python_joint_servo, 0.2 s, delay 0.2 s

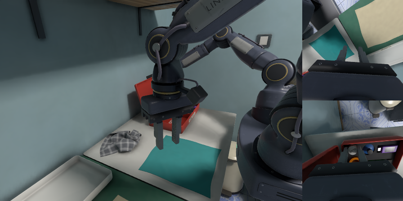R joints 24 54 18 72 -45 58 -79, 571 -344 42, 0 -5 -100, -100 1 0, 29. L joints -22 1 -35 120 -22 56 -35, 332 314 211, 0 -1 -100, 57 82 0, 35. Torso joints 536. Base. Camera 190 631 451, 47 -81 -36, -87 -49 -4
right.servo_j([0.423, 0.946, 0.309, 1.254, -0.778, 1.012, -1.372])
right.gripper.move(0.029)
left.servo_j([-0.392, 0.026, -0.611, 2.089, -0.386, 0.985, -0.614])
left.gripper.move(0.035)
torso.move(0.536)
base.move(0.000, 0.000, 0.000)

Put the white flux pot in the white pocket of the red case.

right.servo_j([0.361, 0.953, 0.248, 1.284, -0.849, 0.985, -1.279])
right.gripper.move(0.000)
